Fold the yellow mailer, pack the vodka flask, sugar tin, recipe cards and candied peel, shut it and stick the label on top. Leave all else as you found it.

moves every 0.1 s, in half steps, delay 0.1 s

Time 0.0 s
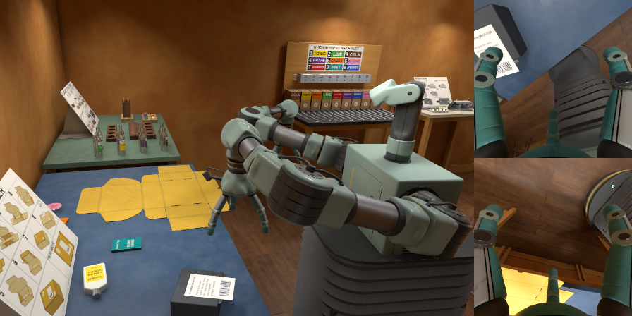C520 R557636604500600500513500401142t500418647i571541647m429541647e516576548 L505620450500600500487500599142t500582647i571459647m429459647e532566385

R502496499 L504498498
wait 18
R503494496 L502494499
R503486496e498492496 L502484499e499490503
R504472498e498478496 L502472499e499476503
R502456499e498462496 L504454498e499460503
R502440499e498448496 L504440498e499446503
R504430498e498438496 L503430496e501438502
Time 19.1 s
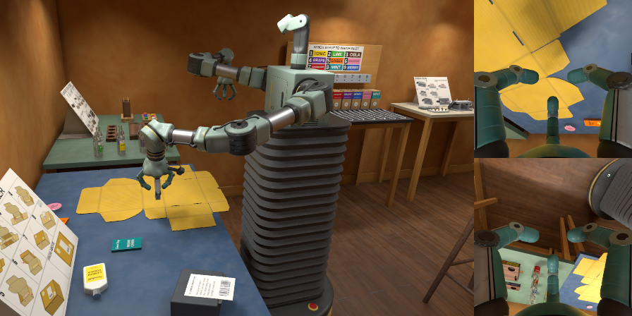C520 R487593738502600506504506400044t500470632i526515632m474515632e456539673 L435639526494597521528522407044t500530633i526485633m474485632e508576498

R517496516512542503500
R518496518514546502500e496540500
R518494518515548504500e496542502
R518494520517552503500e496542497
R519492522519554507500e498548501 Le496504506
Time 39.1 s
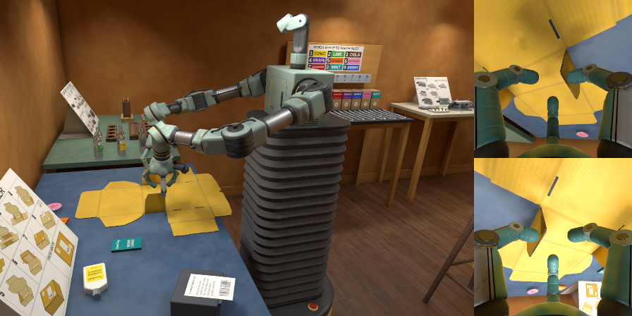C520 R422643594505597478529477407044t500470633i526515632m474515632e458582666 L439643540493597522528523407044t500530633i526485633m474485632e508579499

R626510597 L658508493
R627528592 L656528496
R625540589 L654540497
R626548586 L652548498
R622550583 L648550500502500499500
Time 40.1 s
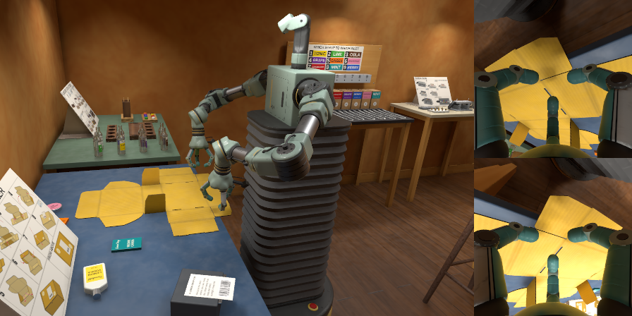C520 R464655626507597476528475407044t500470633i526515632m474515632e477589708 L491654537492597524529525407044t500530633i526485633m474485632e544585474

hold
hold
hold
L503498501
hold
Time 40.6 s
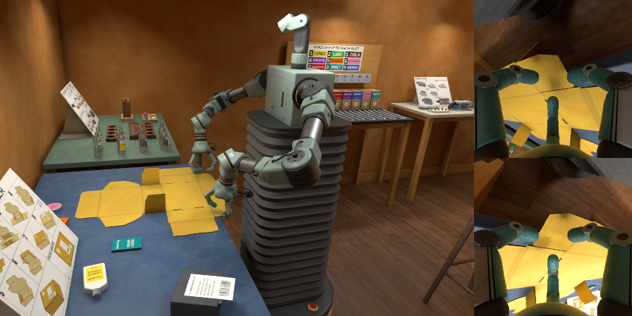C520 R466661627509594468527466410044t500470633i526515632m474515632e482592712 L493660538490594532528534410044t500530633i526485633m474485632e551589473

R502500499 L503500501
R502516499496500497500 L502516504505500502500
R501530497492500497500 L501532506508500503500
R504530494 L499532512
R505520491 L497522512
R506506488 L498508514
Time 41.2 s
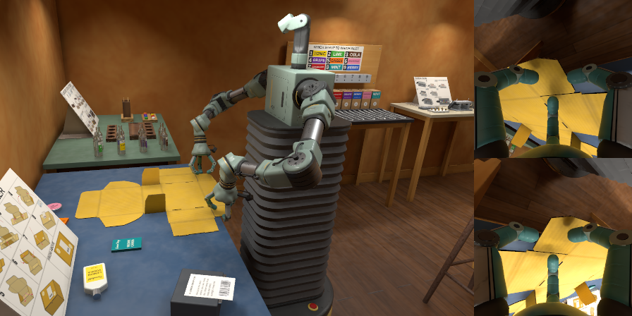C520 R466664627510593465527464411044t500470633i526515632m474515632e483594712 L493664538490593535528537411044t500530633i526485633m474485632e552591474

R506500490 L499500512
R505494491 L498494510t500500499
R505490491 L498490510
R505482491t500502500 L498482510
R505476493 L500476509t500497499
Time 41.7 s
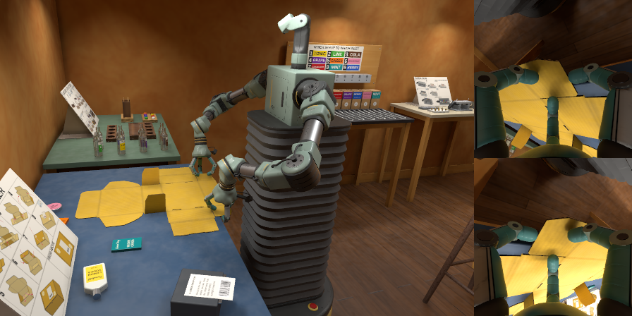C520 R467665625510593464527463411046t500468633i526515632m474515632e483595711 L493665540489593535528537411045t500532633i526485633m474485632e551592475

R505468491503500501500t500503499 L500466509497500499500
R504460494508500503500t500502499 L499460507493500499500t500498500
R500452487 L494452510
R499446479 L485448516495500498500
R495444467505500502500 L478444524495500498500
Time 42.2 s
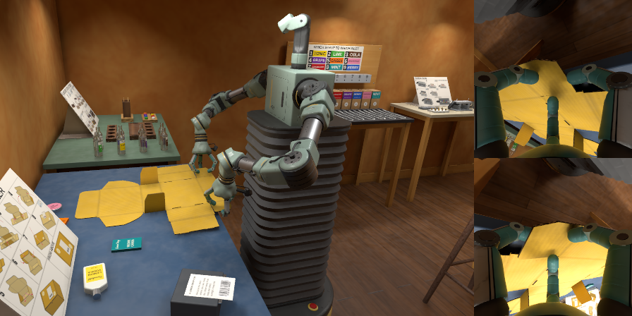C520 R467660624510594466527465410044t500470633i526515632m474515632e481592710 L492659542489594533528535411044t500530632i526485633m474485632e548590474

R497444457508500503500 L472444534492500497500
R498450445515498504500 L468450544485502496500
R503460437520500506500 L466460554480502494500
R504474429526500508500 L463474562476502492500
R506486424528500508500 L463488567473500491500
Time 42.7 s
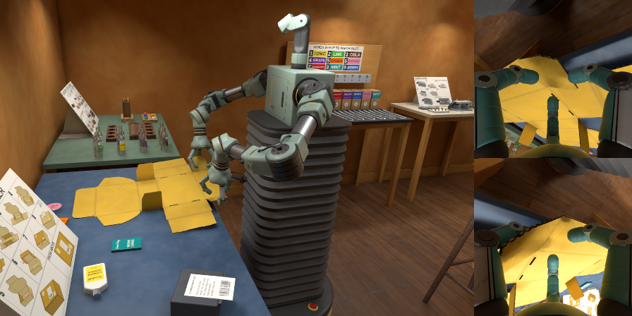C520 R466651616508596473528471408045t500469633i526515632m474515632e473589701 L487650547491596527528529408045t500531633i526485633m474485632e537586477

R511496426524500508500 L466498567477500493500
R515504426 L474506570
R520514426495500498500e493534435 L477518573505500502500t500499502
R521524428477500493500t500502499 L479524572523500507500
R522534436466500490500 L482532564534500510500
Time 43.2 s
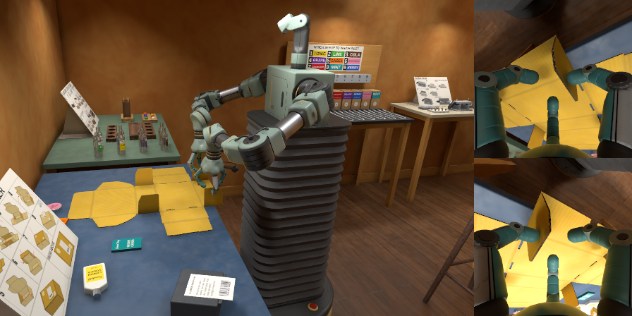C520 R468650603504599485529484406044t500470633i526515632m474515632e464589682 L481650559495599515529516406044t500529632i526485633m474485632e519584490

R521540446467500491500 L487540555532500511500
R515544462472500493500 L490544540527500509500
R511544472480500494500 L494544529520500508500t500501500
R507538481 L496540520513500505500
R506528488t500499500 L498528514
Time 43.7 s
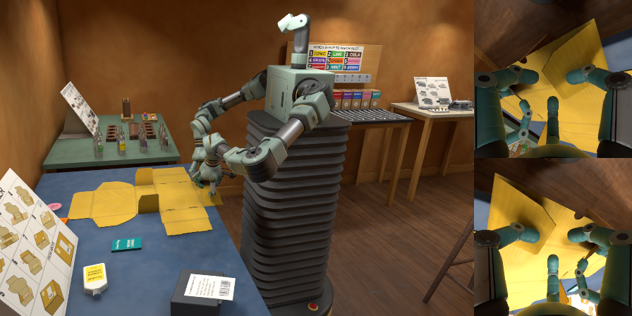C520 R471657592510594467528466410043t500472632i526515632m474515632e470600682 L478657570490594533527534410043t500529633i526485633m474485632e523596492

R503502496503500501500t500499501 L502502504497500499500t500501500
R499474507509500505500 L504472494489498496500e481482502
R494446525516500506500t500499501 L510444475482500495500
R490426543521500507500t500499501 L515428457480500494500
R485422561520500506500 L520424439480500494500
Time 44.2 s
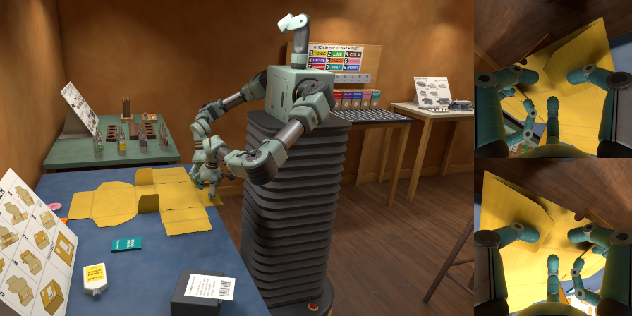C520 R471658592510594468528467410044t500471632i526515632m474515632e470600681 L478657570491594532528533410044t500530632i526485633m474485632e523596493

R480428574516500506500 L522428425484500494500
R466438587511500504500 L520436408489500496500
R451444597 L514444391492500497500
R435454605504500500500 L505454378
R422466606 L497466368
